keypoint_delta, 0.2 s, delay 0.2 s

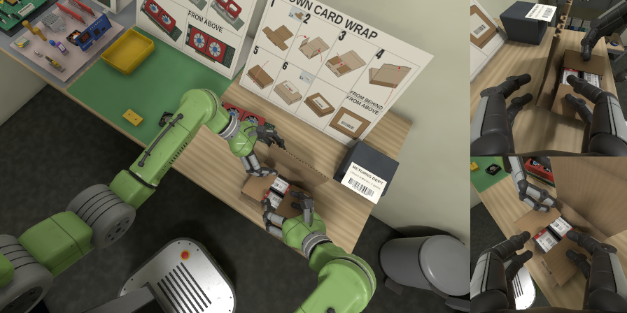R 131 657 113, -27 71 65, 95 10 29, 56, tips 18 -36 147, 18 36 147, -18 38 147, -18 -36 147. L 117 661 236, 74 60 -30, -37 -1 -93, 56, tips 18 36 147, 18 -36 147, -18 -36 146, -18 37 147. Base. Camera 717, 2 94 35, 100 -2 0

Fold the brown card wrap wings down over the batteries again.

R473507492530482544545489504t500500500i500499500m500499500r500500501 L499505499498503498502501506t500500500i500500500r500498501 B500500500
